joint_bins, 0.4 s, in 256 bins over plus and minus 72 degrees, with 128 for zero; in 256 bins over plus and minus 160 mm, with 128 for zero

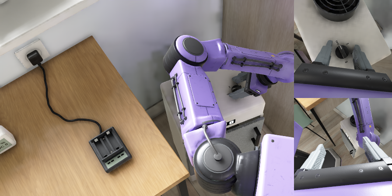R joints 117 50 78 125 126 50 -56, 360 22 870, -12 78 -62, 98 18 4, 94. L joints 91 29 59 99 -66 -121 24, 460 241 572, 1 65 -76, 100 -2 0, 52. Torso joints 500. Camera -180 218 1685, 43 24 -87, 23 -96 -15

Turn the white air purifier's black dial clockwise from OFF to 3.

128 128 128 128 128 128 128 255 128 129 128 128 127 129 128 33 128
